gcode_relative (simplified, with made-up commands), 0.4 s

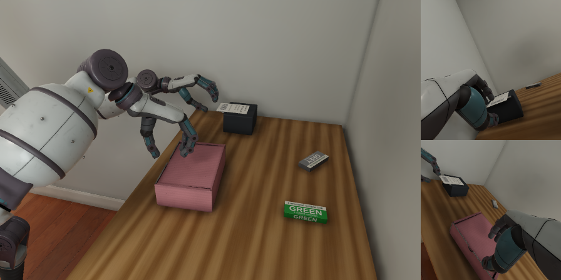R 720 77 130, 3 1 -100, 95 30 3, 50, tips 21 23 154, 30 94 155, 6 93 154. L 781 485 86, 73 -13 -67, -68 -6 -73, 36, tips 21 -30 154, 30 -86 155, 6 -86 155. Base. Camera 889 -539 534, -9 85 -51, 100 9 -1

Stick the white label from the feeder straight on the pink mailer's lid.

T1 G91 G1 X0.0 Y0.0 Z0.0 A0.0 B0.0 C0.0 S50.2
T2 G91 G1 X28.4 Y-7.3 Z0.8 A0.4 B0.3 C-0.5 S23.1
T2 M100 (thumb) -0.1 -7.0 0.0
T2 M100 (index) -0.2 5.8 -0.1
T2 M100 (middle) 0.0 6.9 0.0
